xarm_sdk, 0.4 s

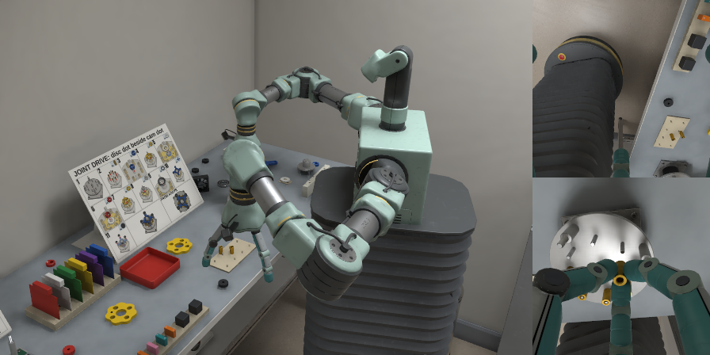R 457 -249 133, 0 1 -100, -84 -54 -1, 6, tips 0 -12 146, 9 5 146, -10 5 146. L 330 389 269, 1 0 -100, 94 34 0, 142, tips 0 82 147, 71 -41 147, -71 -41 147. Base. Camera 118 1382 1004, 15 -87 -47, -99 -17 1
right.set_servo_cartesian([457.5, -249.3, 133.0, -179.6, 0.3, -57.3])
right.set_gripper_position(38)
right.move_thumb(0.0, -12.1, 146.1)
right.move_index(8.9, 5.3, 146.1)
right.move_middle(-9.8, 5.4, 146.0)
left.set_servo_cartesian([329.7, 389.5, 268.5, 179.7, 0.2, 109.9])
left.set_gripper_position(850)
left.move_thumb(0.0, 82.0, 146.6)
left.move_index(71.1, -41.0, 146.5)
left.move_middle(-71.1, -41.0, 146.5)
base.move(0.0, 0.0, 0.0)

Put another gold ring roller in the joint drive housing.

right.set_servo_cartesian([458.2, -252.2, 116.7, -179.7, 0.1, -57.3])
right.set_gripper_position(0)
right.move_thumb(0.0, -1.6, 141.0)
right.move_index(-3.2, -1.8, 139.0)
right.move_middle(2.5, -2.3, 138.9)
left.set_servo_cartesian([330.3, 389.9, 268.2, 179.8, 0.2, 109.9])
